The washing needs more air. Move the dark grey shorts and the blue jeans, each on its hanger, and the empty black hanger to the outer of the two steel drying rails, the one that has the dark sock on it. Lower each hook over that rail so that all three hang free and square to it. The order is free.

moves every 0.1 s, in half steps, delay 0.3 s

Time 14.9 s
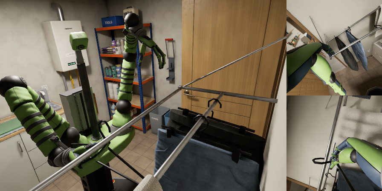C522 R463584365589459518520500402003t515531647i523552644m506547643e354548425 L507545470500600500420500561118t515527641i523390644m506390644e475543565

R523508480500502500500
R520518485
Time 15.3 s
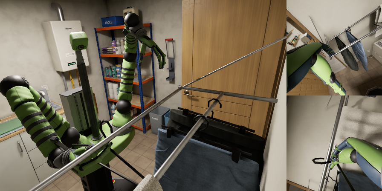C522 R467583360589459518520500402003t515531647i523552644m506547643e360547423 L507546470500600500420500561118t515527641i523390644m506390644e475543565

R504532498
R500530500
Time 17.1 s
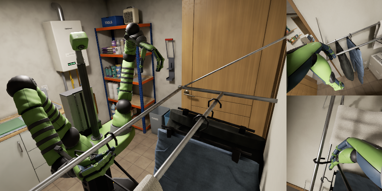C522 R466591358590459517519500402010t515528647i523555643m507551643e368547419 L507553469499595470418516554081t515510646i523414644m506414644e471548585

R468416546513482510500 L500542500454494509500t500491501i500512500m500512500
R483404563514480511500e352538579 L502544497456496511500t500489502i500512500m500512500
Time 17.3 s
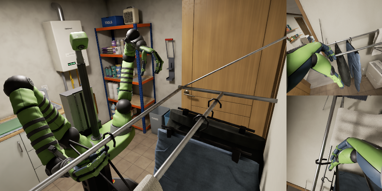C522 R461589358590459519521501402021t515523647i523560643m507558643e361548422 L506556468498590457416522550072t515508644i523422644m506421644e469551593

R497410574513478510500m499500500 L506546492456498513500t500489501i500505500m500505500
R520432587508478506500 L510548487458500515500t500488501i500505500m500505500
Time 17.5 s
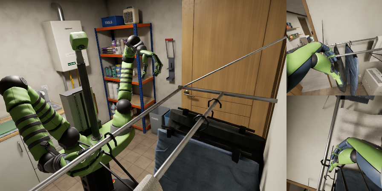C522 R458582362590461522526506404025t515521647i523561643m507562644e348549428 L506559468497583445415527545058t515502645i523430644m506429644e467554599

R542460595503478500500 L515550484458500518500t500488501m500503500
R563488601497480495500 L516550480458504520500i500501500m500501500
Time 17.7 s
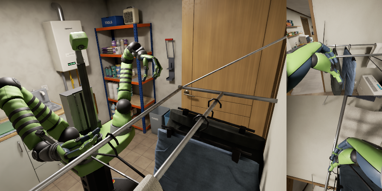C522 R457574369589463526532511406026t515521647i523561643m506562644e336553434 L506563466495575434413530540045t515495646i523436644m506435644e464556604

R574508600493482489500 L522550476461506523500t500493501i499506498m500504499
R585522596492486488500 L524552473463508524500t500499500i500501500m500501500
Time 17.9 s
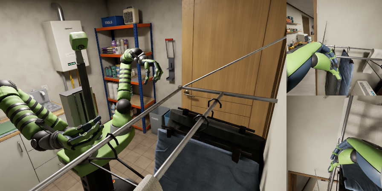C522 R459569377587463532538512408026t515521647i523561643m506562644e331555436 L507567465492565424412531536035t515487646i523438644m506437644e462558606

R591534585493490487500 L527552473464508525500t500498500i500501500m500501500
R597550565493498489500 L528550474463508527500t500486500i499506498m500503499
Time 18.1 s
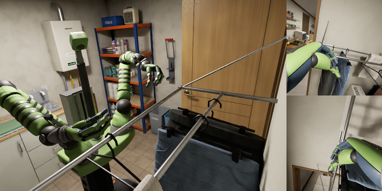C522 R465569387584462537544510411026t515521647i523561643m506562644e334554435 L509571462486554417411529534030t515483647i523439643m506438644e460558606

R601564540495506491500 L532548479465508528500t500499500i500499500m500499500e528478458
R603574516495514493500 L537546483467506532500t500501500
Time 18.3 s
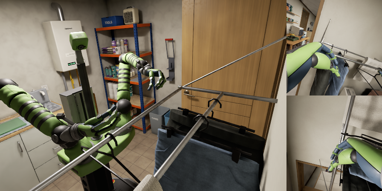C522 R473572395581459541547506412026t515521647i523561643m506562644e342551431 L511575459480543412409526533028t515483647i523440644m506439644e460556604

R602578494495518496500 L540546486468506533500
R602568474497518498500 L542542490471506536500
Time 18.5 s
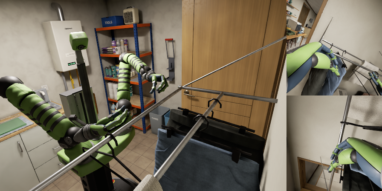C522 R482577400581457541547503412026t515521647i523561643m506562644e355548426 L513579457475531408408522533018t515475647i522444642m506441643e463554600

R605554456498514499500 L546540493474506536500
R604532440 L551536494474506536500
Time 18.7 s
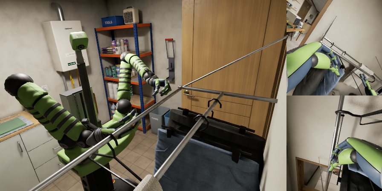C522 R491584400582457537542501409026t515521647i523561643m506562644e371546422 L517582456471519406407516532025t515479647i523440643m506439643e467552596

R603514429501504498500 L554536490473504534500
R601502422 L560532479469502532500
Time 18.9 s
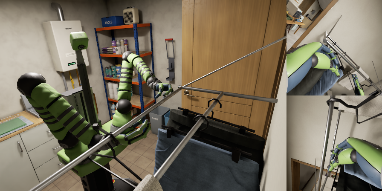C522 R501590396584457534537500407026t515521647i523561643m506562644e386546419 L521586455467507406406508533026t515480647i523439643m506439643e471550591

R601498419 L569528465468500528500
R596498421 L579522446464496520500
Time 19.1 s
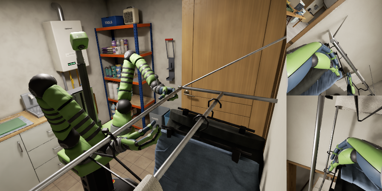C522 R511591390584456533536500407026t515521647i523561643m506562644e397549416 L526588454466495406406501534026t515480647i523439643m506438643e475548584

R589498427 L586516428463494511500
R568498444 L593508418465492505500
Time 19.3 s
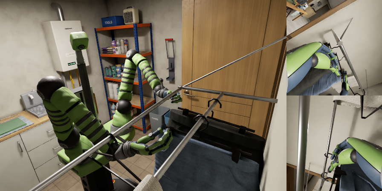C522 R520592383584456533536500407026t515521647i523561643m506562644e405551414 L532590452466483407406496535026t515480647i523439643m506438643e481546572

R546496462 L594504414469492503500
R521496481 L596502415478494503500
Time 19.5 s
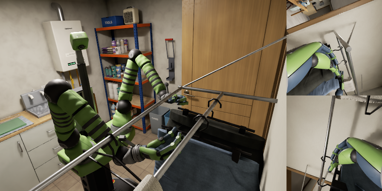C522 R529592377584456533536500407026t515521647i523561643m506562644e412555412 L540592446469471409406496534026t515480647i523439643m506438643e487546556

L596500418484496500500e551548382
L595498422492496501500e543548404
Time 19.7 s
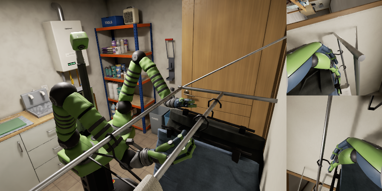C522 R535592373584456533536500407026t515521647i523561643m506562644e416557410 L550592438471462412405498532026t515480647i523439643m506438643e494548542

L587498429e538544420
L568496444e529536444
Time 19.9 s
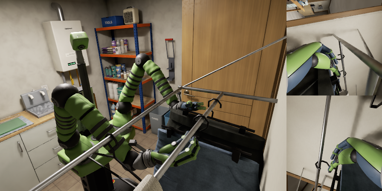C522 R536592372584456532536500407026t515521647i523561643m506562644e417558410 L559592431472457414405500531026t515480647i523439643m506438643e499553531

L546496462
L522496482
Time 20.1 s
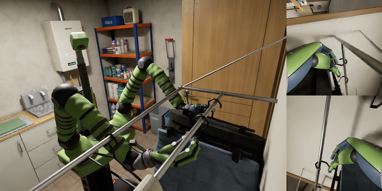C522 R536592371584456532536500407026t515521647i523561643m506562644e417558410 L567592424472456415405500531026t515480647i523439643m506438643e503557524

R498496503 L508496493
hold
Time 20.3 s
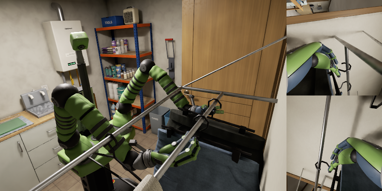C522 R536592371584456532536500407026t515521647i523561643m506562644e417558410 L572592420473456415405500531026t515480647i523439643m506438643e505559520

hold
hold
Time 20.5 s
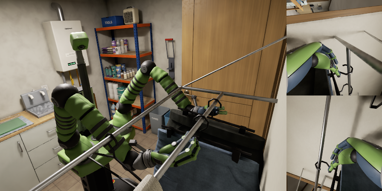C522 R536592372584456532536500407026t515521647i523561643m506562644e417558410 L574592419473456414405500530026t515480647i523439643m506438643e506560519

hold
hold
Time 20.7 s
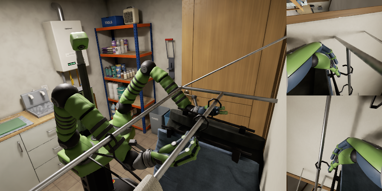C522 R536592372584456532536500407026t515521647i523561643m506562644e416558410 L574592419473456414405500530026t515480647i523439643m506438643e506560519

L496496505
hold
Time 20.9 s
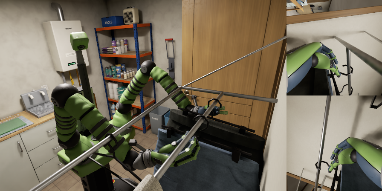C522 R536592372584456532536500407026t515521647i523561643m506562644e417558410 L574592419473456414405500530026t515480647i523439643m506438643e506560519

hold
hold
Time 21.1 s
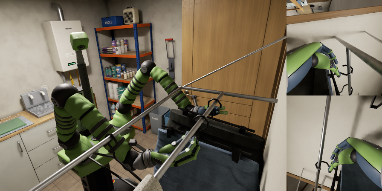C522 R536592372584456532536500407026t515521647i523561643m506562644e417558410 L574591419473456414405500530026t515480647i523439643m506438643e505560519

hold
R505498504 L495498493
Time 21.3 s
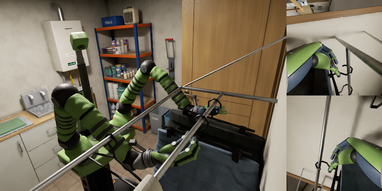C522 R536592372584456532536500407026t515521647i523561643m506562644e417558410 L574591419473456414405500530026t515480647i523439643m506438643e505560520

R512498507 L490498484
R522496510499498502500 L486498473
